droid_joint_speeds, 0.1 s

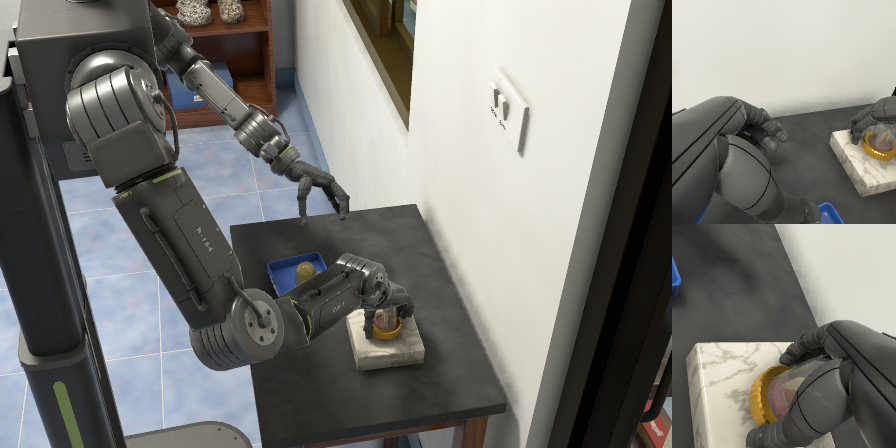R joints 20 35 -57 87 33 -37 6, 455 -123 50, -1 -2 -100, 77 64 -2, 63, tips 13 2 105, 18 77 106, 4 77 106, -11 77 102, -23 76 91. L joints 18 50 -67 112 -2 -25 103, 396 72 152, 1 -68 -73, -100 0 -1, 60, tips 13 -3 105, 17 -75 106, 3 -76 105, -11 -76 103, -23 -77 91. Torso joints 920. Base. Camera 127 -1109 1088, 19 76 -62, 97 -24 0

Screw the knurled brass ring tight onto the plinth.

[0.43, -0.21, -0.17, -0.78, 2.34, -0.74, -3.43, 0.23, 0.000, 0.000, 0.000, 0.000, 0.000, 0.000, 0.000, 0.000, 0.000, 0.000, 0.000, 0.000, 0.000, 0.000, 0.000, -0.01, 0.00, 0.00, 0.01, -0.01, 0.00, 0.00, 0.25, 0.000, 0.000, 0.000, 0.000, 0.000, 0.000, 0.000, 0.000, 0.000, 0.000, 0.000, 0.000, 0.000, 0.000, 0.000, 0.000, 0.000, 0.000, 0.00]
